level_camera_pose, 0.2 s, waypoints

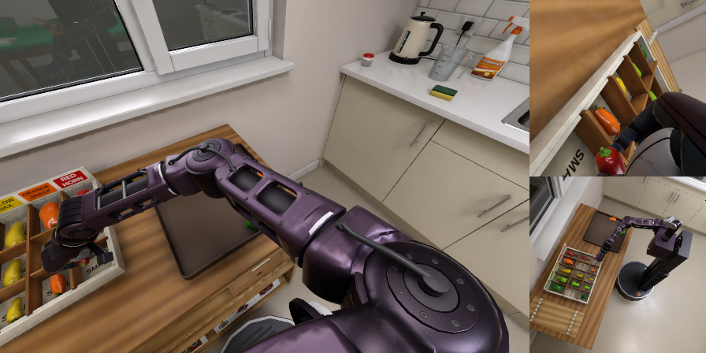R -437 499 168, -19 95 26, -81 0 -58, 11, tips 13 22 104, 13 52 105, 6 38 52, -8 36 48, -18 35 43. Base. Head -34 49. Camera 582, 0 75 66, 100 0 0
R391625292481595526419500442011t500500500i500500500m500500500r500500500l500500500 B500500500 E500500

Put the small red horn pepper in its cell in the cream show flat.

R391627292481595526420500440000t501512497i502488496m500499501l501499501
